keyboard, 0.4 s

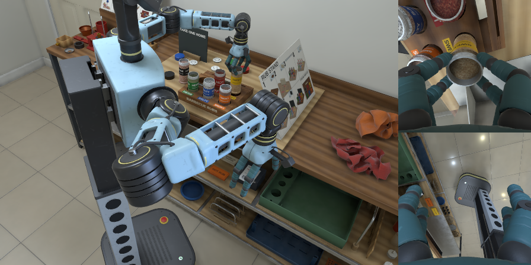R 161 652 555, 0 100 0, -73 0 -69, 112, tips 19 -66 131, 19 66 131, -19 66 131, -19 -66 131. L 191 778 1289, 0 100 0, 80 0 60, 30, tips 19 23 130, 19 -23 130, -19 -23 130, -19 23 130. Base. Camera 966, 1 67 74, 100 -2 0

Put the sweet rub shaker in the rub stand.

L> a1 f20 x15
